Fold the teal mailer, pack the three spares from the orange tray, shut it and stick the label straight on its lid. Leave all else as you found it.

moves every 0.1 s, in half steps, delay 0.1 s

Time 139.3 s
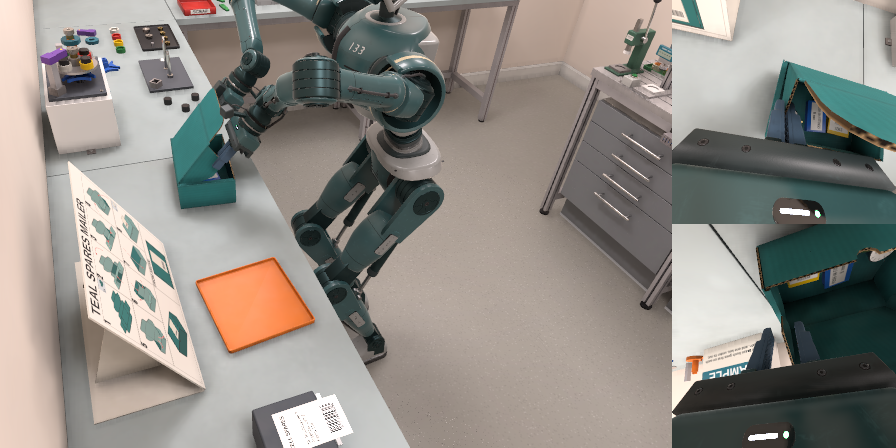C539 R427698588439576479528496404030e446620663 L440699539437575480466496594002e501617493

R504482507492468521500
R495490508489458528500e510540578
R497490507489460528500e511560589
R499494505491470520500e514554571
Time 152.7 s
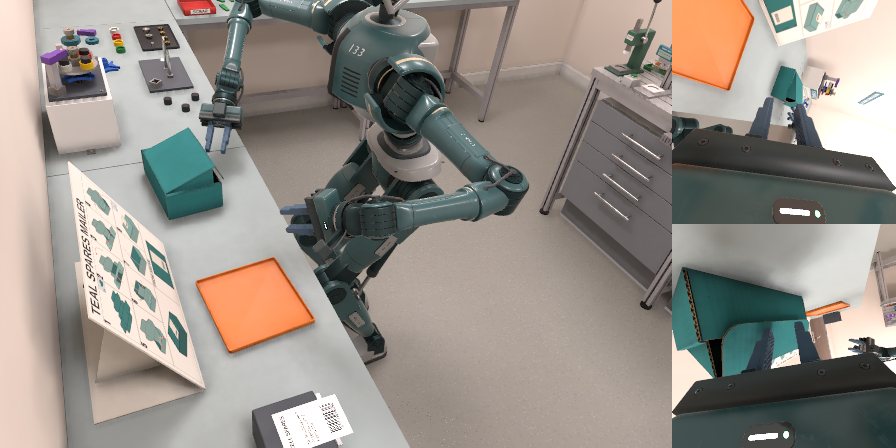C539 R435708569494550414600500493030e447645682 L493680463419539543468408525030e600664482

L560494413518484517500e509524515
L560494413518482517500e503520510
L560494413518482517500e498516504
L560496413516482516500e491514496
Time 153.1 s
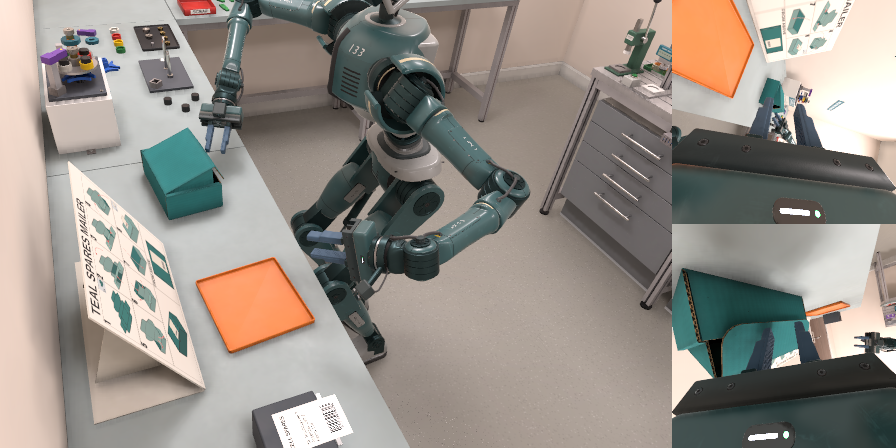C539 R435708569494550414600500493030e447645682 L505678446411524537478403511030e602667484

L561494412516482516500e485510490
L548494429515486514500e482508490
L525496464
hold
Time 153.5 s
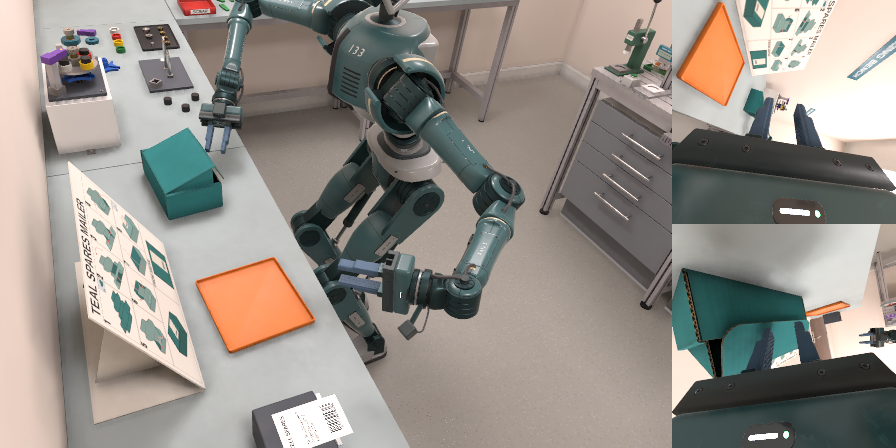C539 R435708569494550414600500493030e447645682 L519677428404508528490401495030e598670483

L497500499
hold
hold
hold
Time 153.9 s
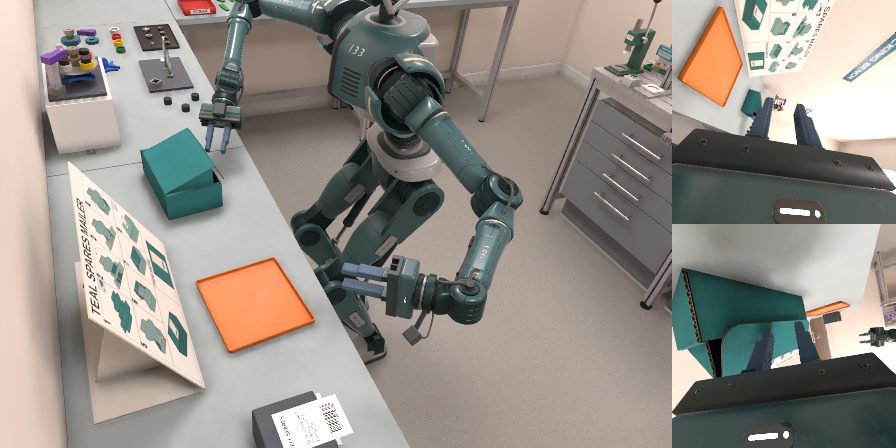C539 R435708568494550414600500493030e447645681 L519677428404508528490401496030e598670482

R500478496498510501500e514546527 Le501500502
R496454498499520503500e525572546
R490448503500524504500
R492468502499516503500
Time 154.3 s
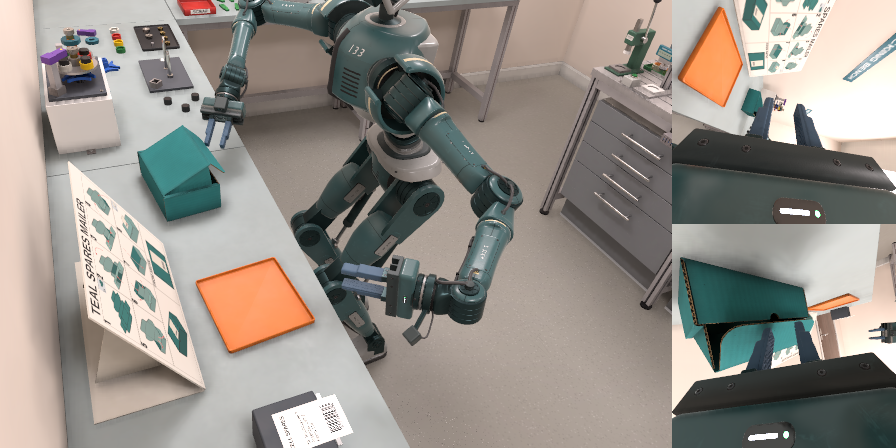C539 R434702568485550415599501483030e450653686 L519677428404508528490401496030e598670482

R496490500498506501500
hold
hold
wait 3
R502502499
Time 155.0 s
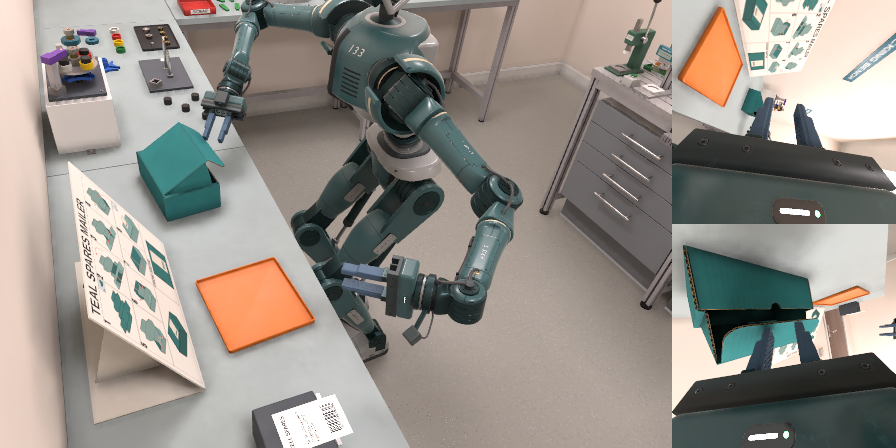C539 R434700568480549415598502479030e451657688 L519677428404508528490401496030e598670482

hold
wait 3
B500501500
B501503500
B501505500
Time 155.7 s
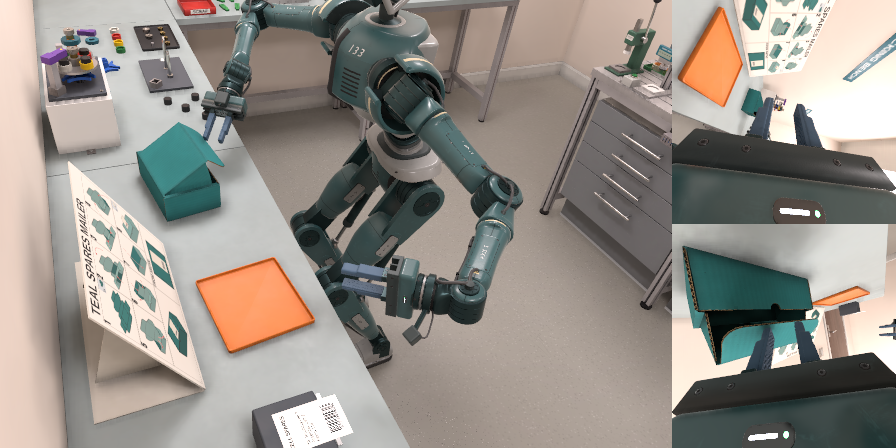C539 R434700568480549415598502479030e451658688 L519677428404508528490401496030e598670482

B501506500
B501507500
B501507500
B501508500
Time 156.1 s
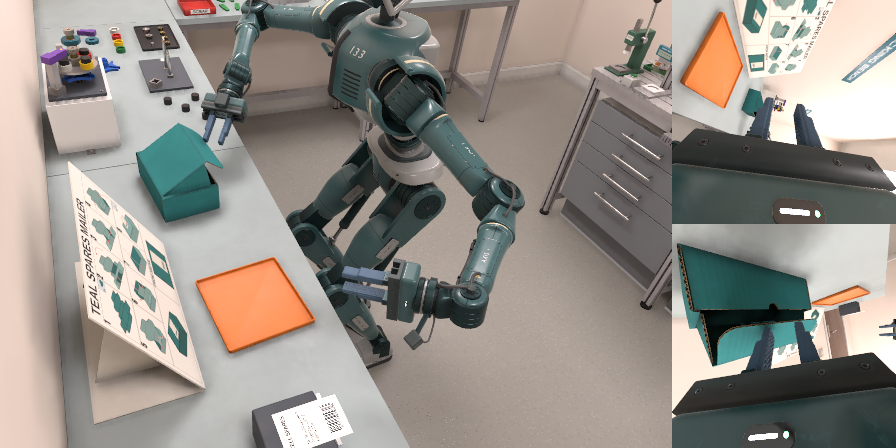C539 R434700566480549415598502479030e452658686 L519677425404508528490401496030e599670480

B501509500
B501510500
B501511500
B501511500
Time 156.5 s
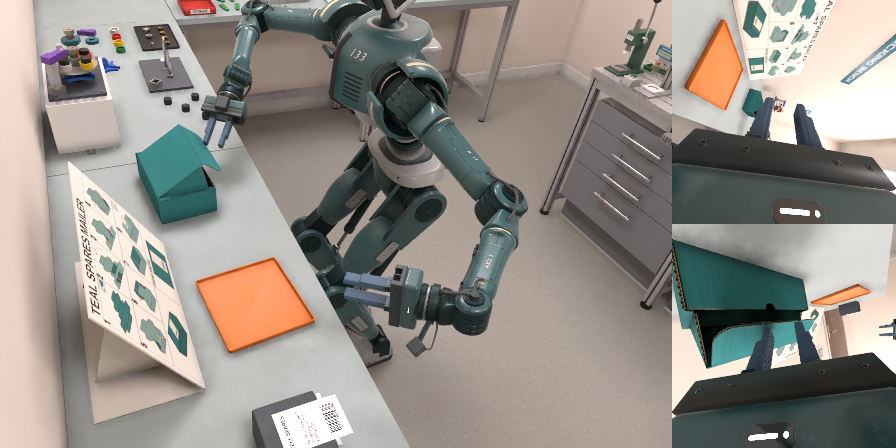C539 R435700561480549415598502479030e453658681 L520677421404508528490401496030e600670475

B501510500
B501509500
B502509500
B502509500
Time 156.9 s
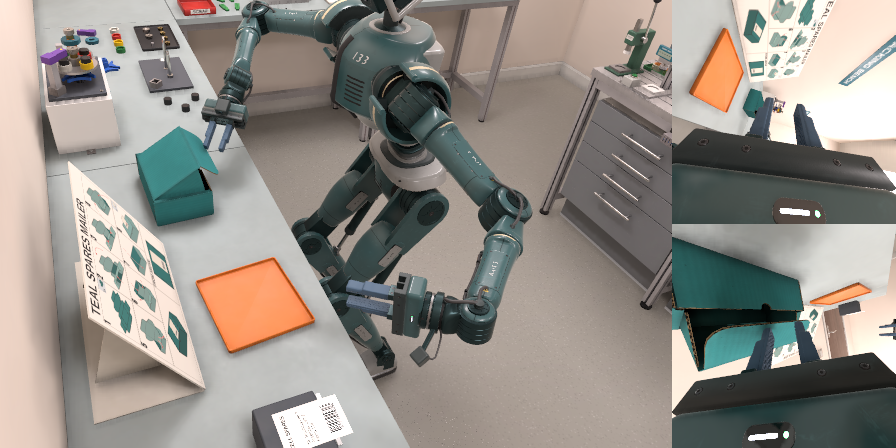C539 R436700558480549415598502479030e453658678 L521677417404508528490401496030e600670472

B501508500
B500507500
B500505500
B501504500
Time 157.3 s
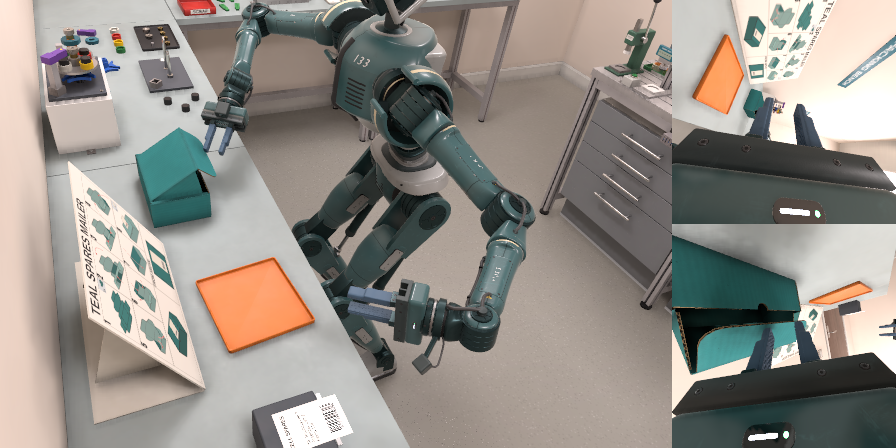C539 R437700554480549415598502479030e454658674 L521677413404508528490401496030e601670468

B501503500
hold
hold
B500501500
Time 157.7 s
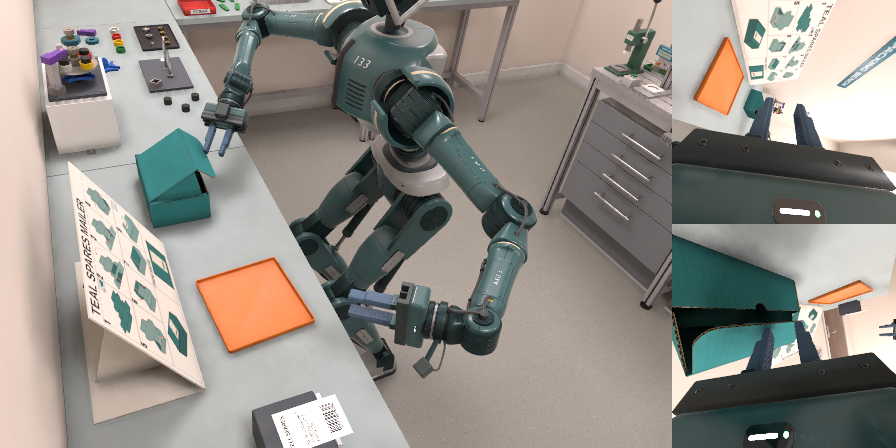C539 R437700553480549415598502479030e454658673 L521677412404508528490401496030e601670467

B500503500
B500504500
B501505500
B501507500
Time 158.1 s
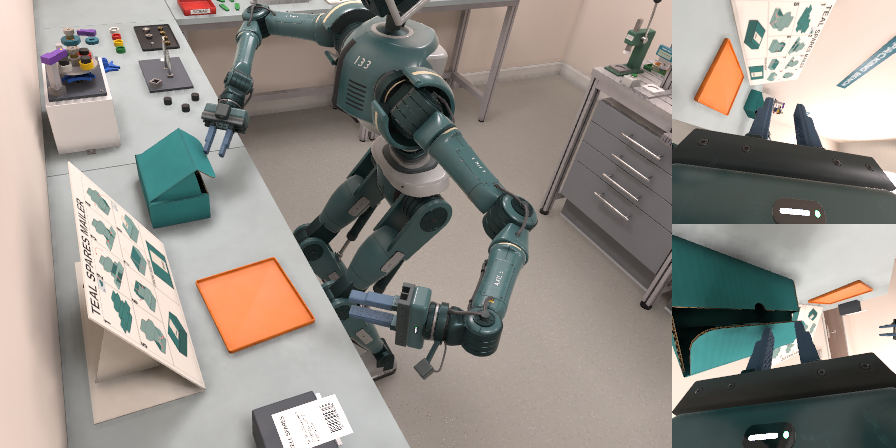C539 R437700552480549415598502479030e455658672 L522677411404508528490401496030e601670466

B501508500
B501508500
B501509500
B501510500
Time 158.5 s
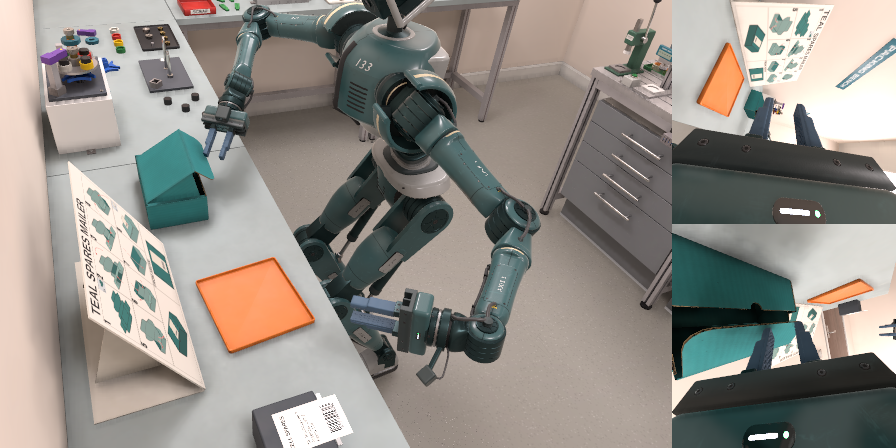C539 R438700549480549415598502479030e455658669 L522677408404508528490401496030e602670463

B501510501
B502510501
B502510500
B501510499
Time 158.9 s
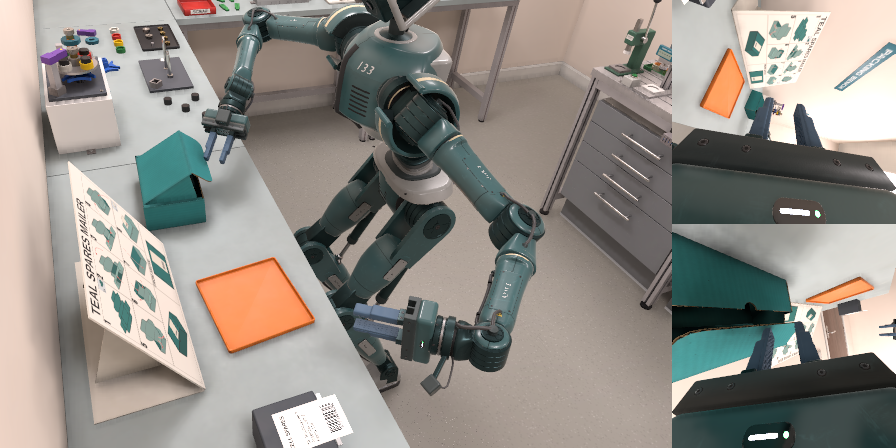C539 R439700544481549415598502479030e456658664 L524677404404508528490401496030e603670459

B501510500
B501510500
B501509500
B501508500
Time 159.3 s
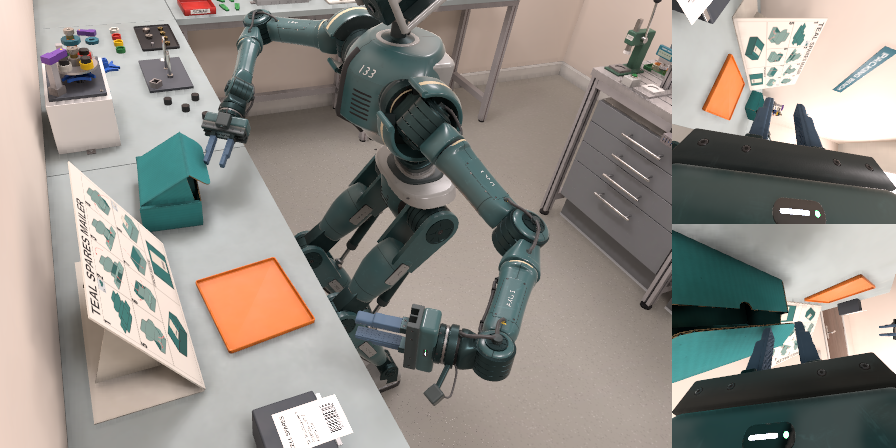C539 R439700540481549415598502479030e457658660 L524677399404508528490401496030e604670454

B501508500
B501507500
B501506500
B501504500
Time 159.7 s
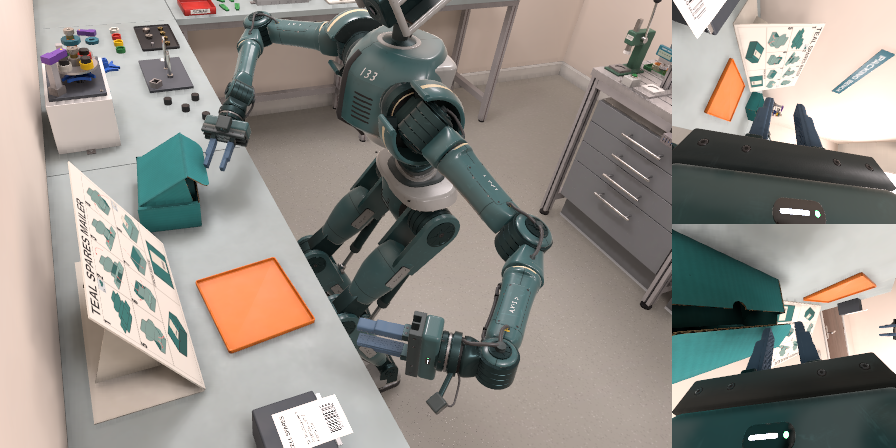C539 R440700537480549415598502479030e457658657 L525677396404508528490401496030e604670451

B500503500
hold
B500502500
B501507500
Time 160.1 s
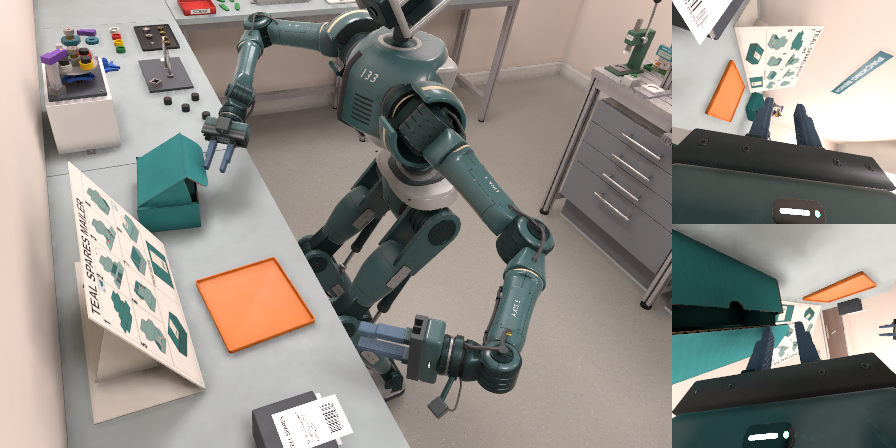C539 R440700535481549415598502479030e458658655 L525677395404508528490401496030e605670449

B502516500
B503522500
B503523500
B503519500
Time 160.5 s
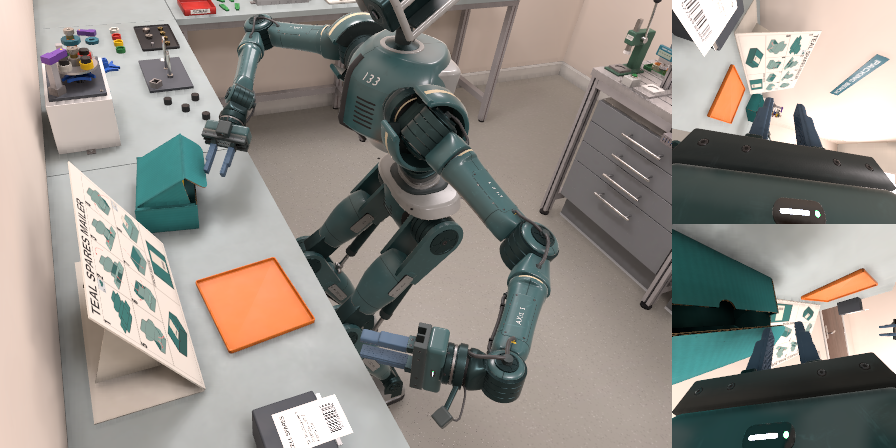C539 R441700530481549415598502479030e459658650 L526677389404508528490401496030e606670444

B502510500
hold
hold
hold
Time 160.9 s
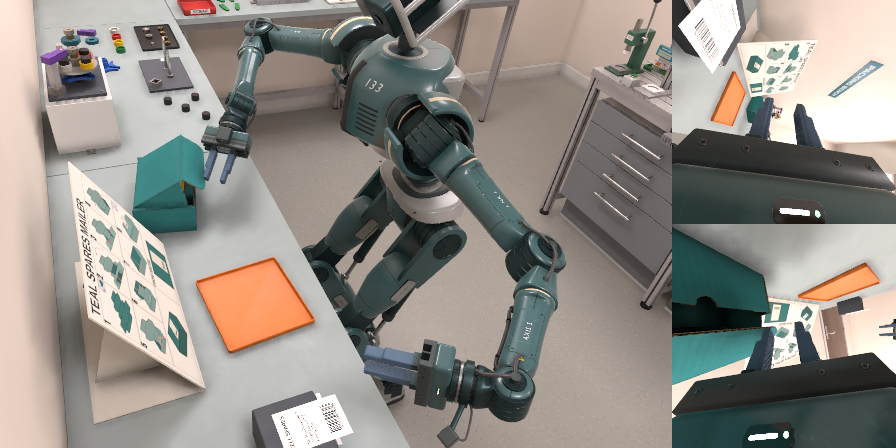C539 R442700524481549415598502479030e459658644 L527677384404508528490401496030e606670439

hold
hold
hold
R530500531 L466498532
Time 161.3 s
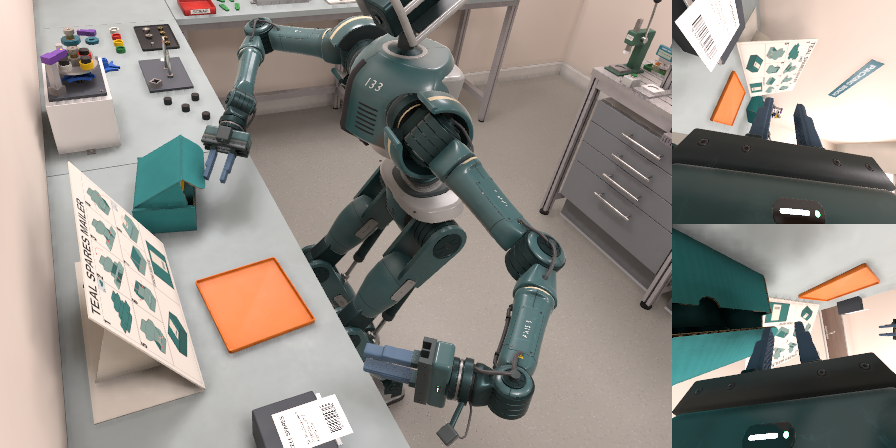C539 R442700524481549415598502479030e459658645 L527677384404508528490401496030e606670439

R555498560499498503500 L430496563499502498500
R537496566496492521500 L419494579493506492500
R505494555493486539500 L420498581487512487500e500490496
R489494548491480547500 L419502579481518481500e487480482
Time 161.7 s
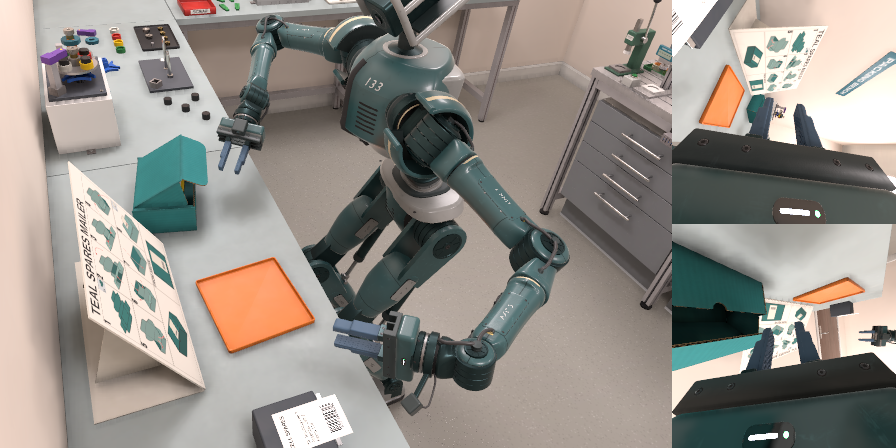C539 R449699536479546414598512482030e467659655 L513677397406513530486401499030e609670441

R487494545490478550500e546502545 L422502580478522478500
R486494543490478553500e545508540 L424502579477524477500
R487496545491480552500 L424502576477524477500
R487494545491480555500 L424502576477522477500
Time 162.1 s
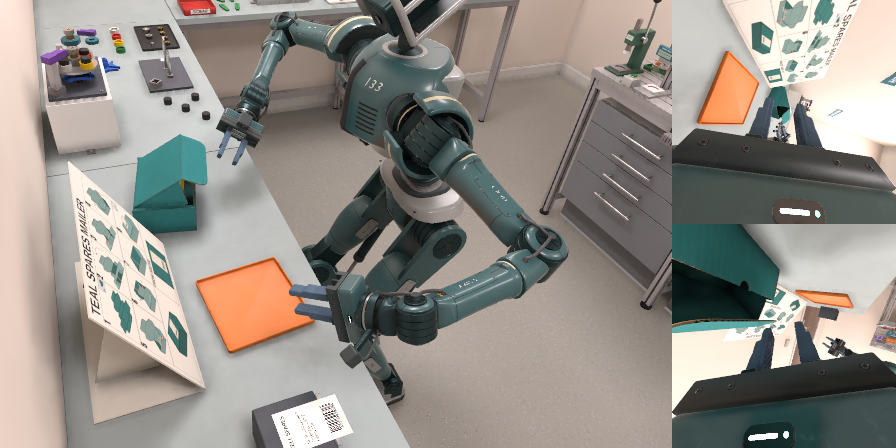C539 R447698546479531407588547495030e477659665 L495677414416534541472406519030e604663435

R487494545491480555500 L427502577477522477500
R487494545491480552500e518478517 L428502578478524478500
R489494544491480552500 L430502577478522478500
R489494544491478552500 L433502578475522478500
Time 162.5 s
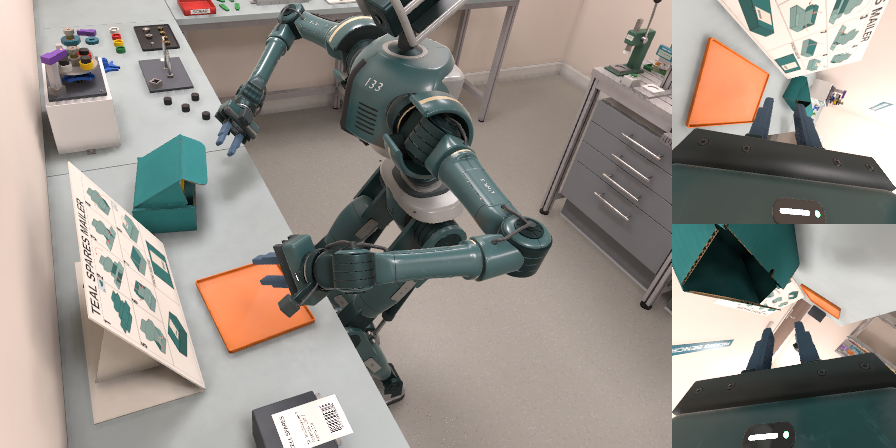C539 R444697556483517403562578503030e482655670 L479677431431555547461417540030e591652426

R492498545491478552500 L436502580475522478540
R490496546491480552500 L439502585477522477540e394440487
R486496543491480552520 L443502588477522477540e390438496
R475500532491478552500 L448502588477522477540e386436508
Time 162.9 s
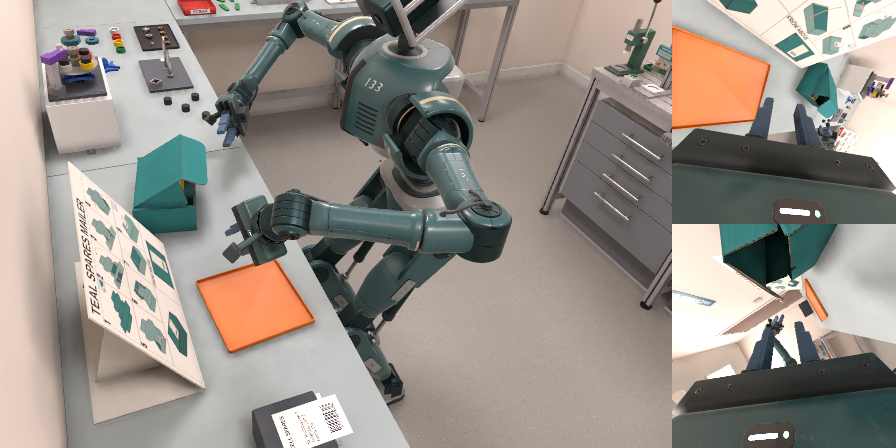C539 R441696567496506400522598505034e484654672 L463678451453576545457436563030e564637421

R465502516491478552500 L451504590477522477540e384438521
R461504500490480550500 L454502591477522477540e381440534
R461504489489480551500 L455502592478524478540e380444549
R460504484491480552500 L455502592478524478540
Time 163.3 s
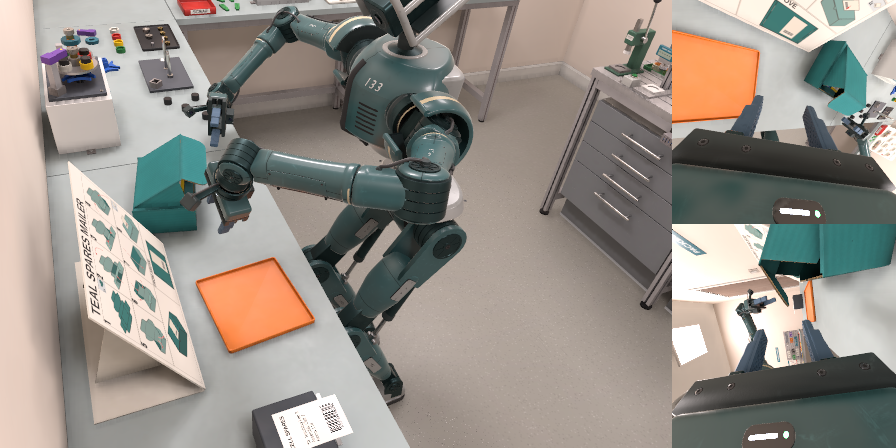C539 R433696568511500401482598498050e475657664 L453678472475589537459456580065e537623428

R462504483492482549500 L456500590477522477540
R477502488495488531500 L457498591477522477535
L455500592479522480500
L453500593484516484500
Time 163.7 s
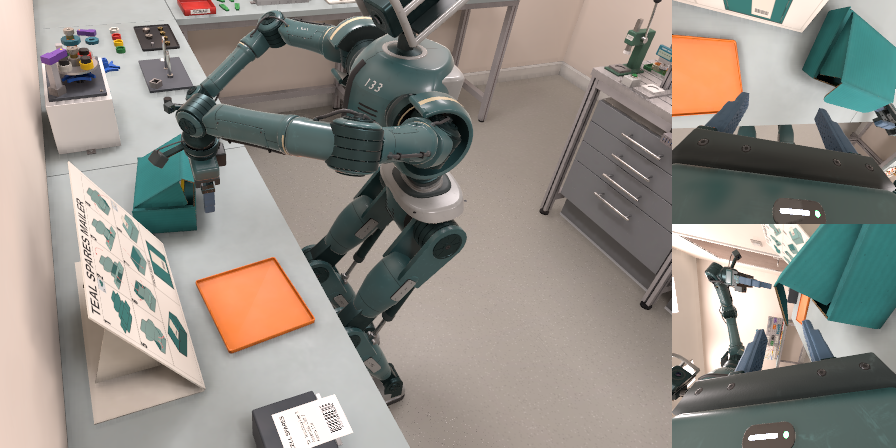C539 R428697566521500402460591491050e468657657 L444678489494597525467475591097e518618441

L456500590489510490500
R500500500 L471500557
L491500520498502501500
hold
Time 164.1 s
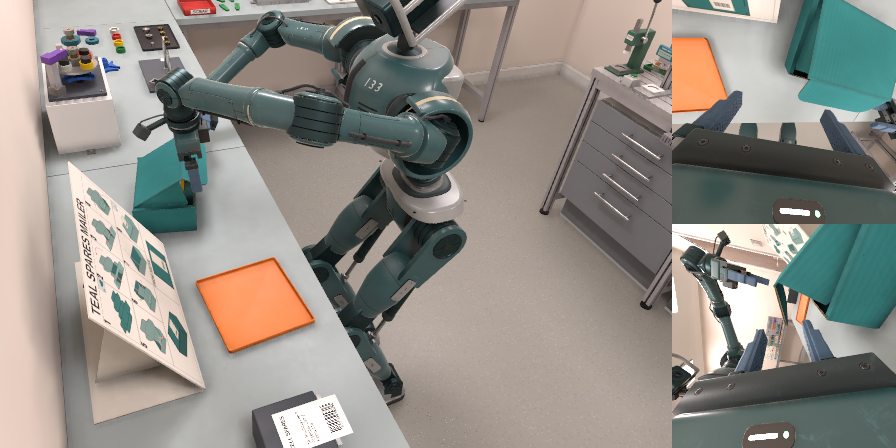C539 R428697566521500402460591492050e468657657 L436679504502598518471483594109e502617459

hold
hold
hold
hold
L499498498
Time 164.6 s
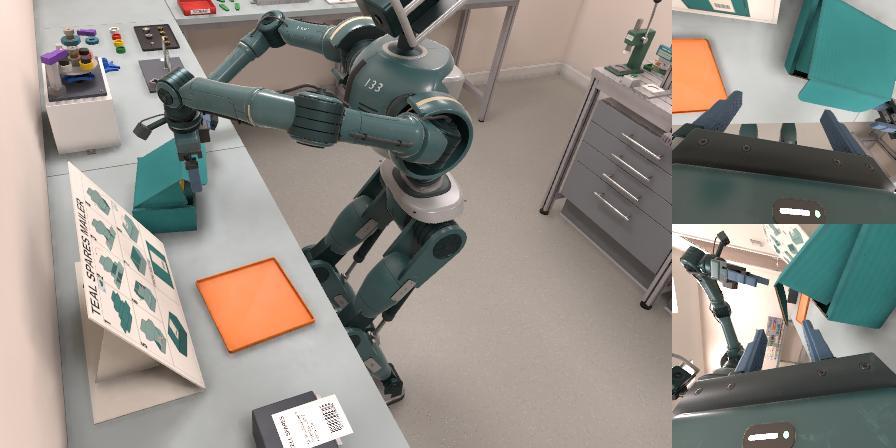C539 R428697566520500402460591492050e468657657 L437678504502598518472483594109e502617459

hold
hold
hold
R500504477499500503482e485492483
R501506455499500505500e476490472
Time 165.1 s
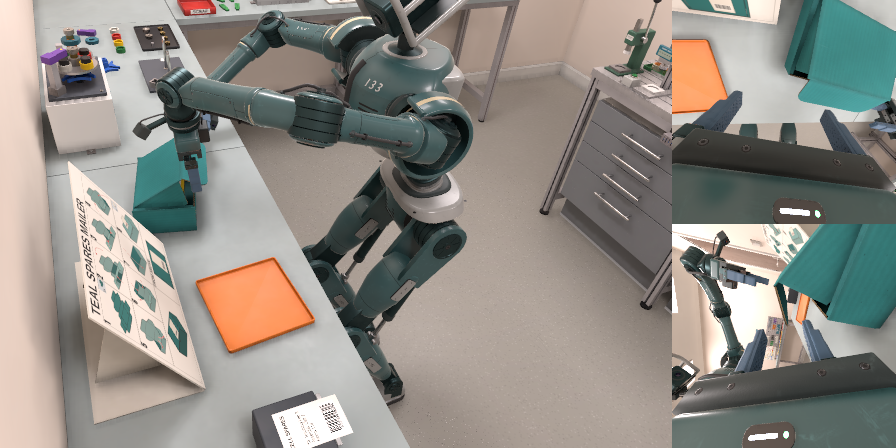C539 R428697565520500402460591492050e467656656 L436678504502598518472483594109e502617459

R505504446499500505500e474490469 L499502498
R509502448499500505500e479494473
R509498448499500505500e483496475
R511500452499500505500e488502479
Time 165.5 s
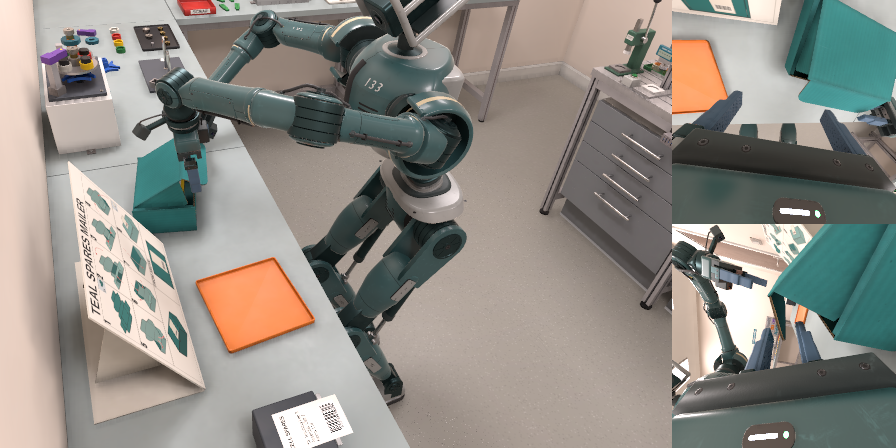C539 R429698555521500402457590490032e463655651 L436678504502598518472483594109e502617459

R508500470e493502488
R503502489
hold
R498500501500500500468
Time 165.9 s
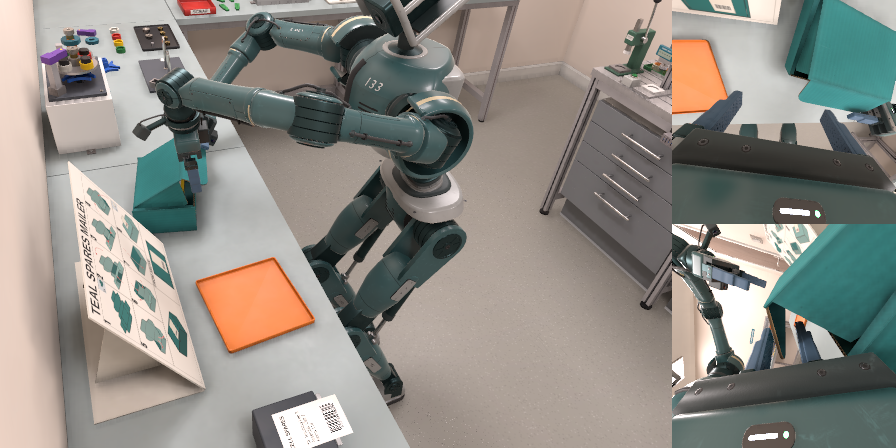C539 R431698548521500402454588490032e461655647 L436678504502598518472483594109e502617459

hold
hold
hold
hold
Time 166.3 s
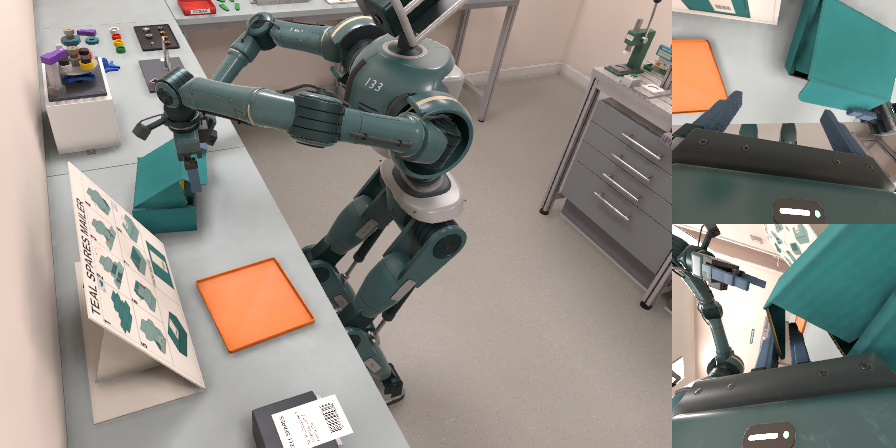C539 R430698548521500402454588490011e461655647 L436678504502598518472483594109e502617459

hold
hold
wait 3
R501498502 L499500503
hold
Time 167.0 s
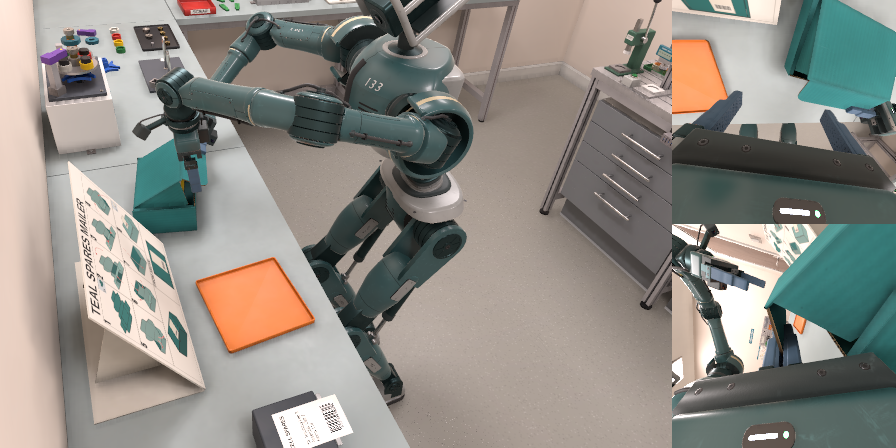C539 R430698548521500402454588490002e461655647 L436678504502598518472483594109e502617459

hold
hold
R515496493498500501500
R529492487499498503500
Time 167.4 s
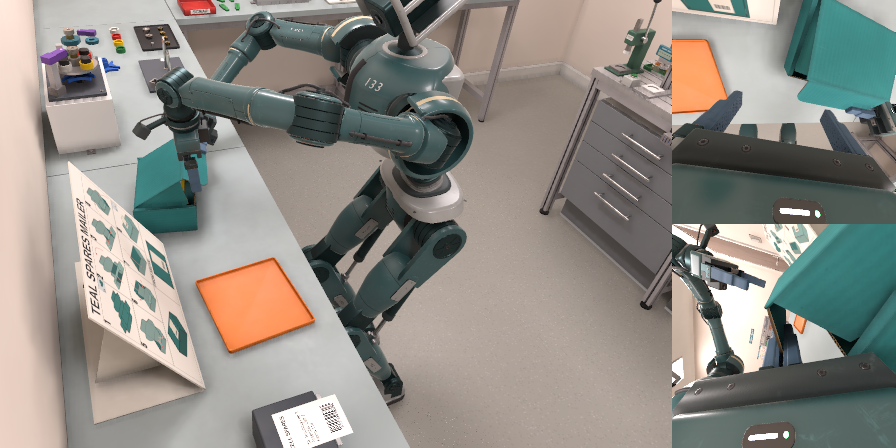C539 R430698548521500402454588490002e461655648 L436678504502598518472483594109e502617459

R539490483499496503500
R539492483497494502500 L497502502
R539494483497494502500 L470510516
R539494483 L440518532
